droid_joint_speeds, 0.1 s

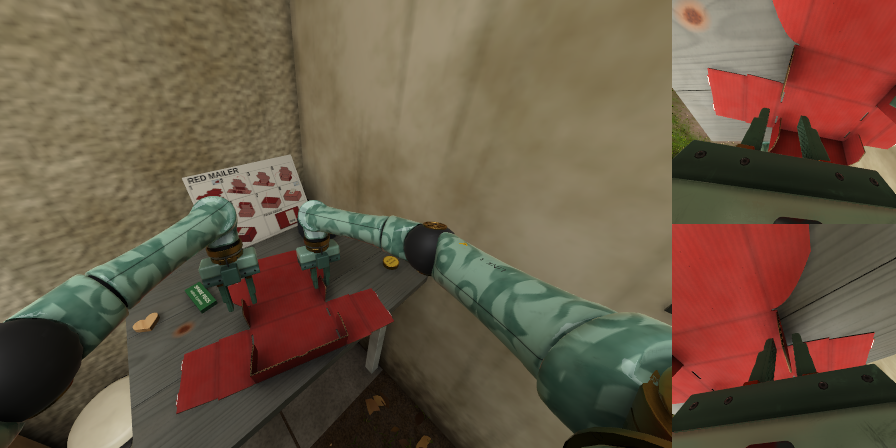R joints 82 21 -81 53 117 -110 69, 589 -196 48, -16 2 -99, -5 -100 -1, 24. L joints 87 -3 -78 42 125 -123 86, 559 14 114, -23 0 -97, -3 -100 0, 40. Torso joints 302. Base. Head -26 34. Camera 161 -39 556, 75 -36 -56, -43 -90 0

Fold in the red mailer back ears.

[-0.03, -0.03, 0.00, -0.06, -0.04, 0.04, -0.05, 0.79, 0.00, -0.01, 0.00, -0.01, 0.00, 0.00, -0.01, 0.63, 0.000, 0.000, 0.000, 0.00, 0.00, 0.00]
